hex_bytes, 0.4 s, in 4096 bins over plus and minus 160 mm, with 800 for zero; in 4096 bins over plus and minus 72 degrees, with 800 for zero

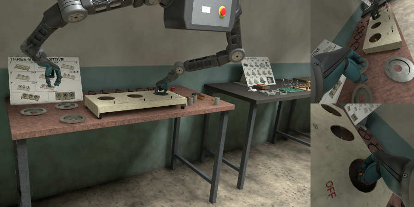R 63 432 1712, 0 100 0, -93 0 36, 6, tips 15 35 124, 24 56 125, 5 57 125, -11 43 56. L -512 313 1360, 1 100 0, -47 0 -88, 27, tips 15 -26 125, 24 -68 125, 6 -68 125, -10 -40 66. Base. Camera 490, 2 27 96, 100 -6 0

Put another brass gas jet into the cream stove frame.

7E88027FF7FD7FBCC9FFF800800800800800800800800800800800800800800800800800800B7D800800800800800800800800800800800800800800800
